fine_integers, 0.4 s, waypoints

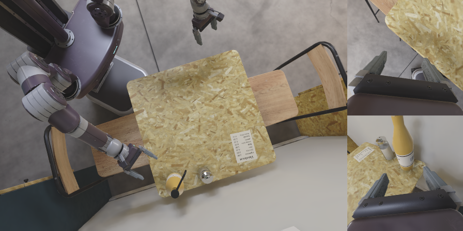R 543 -333 900, 85 -10 -52, -12 -99 0, 94. L 500 336 880, 38 -11 -92, -27 -96 1, 94. Camera 591 -178 1855, -5 10 -99, 89 46 0
54307,-33253,89966,26882,-1561,15055,9370,49977,33631,87968,29899,-4021,6207,9400

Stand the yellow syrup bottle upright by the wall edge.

done
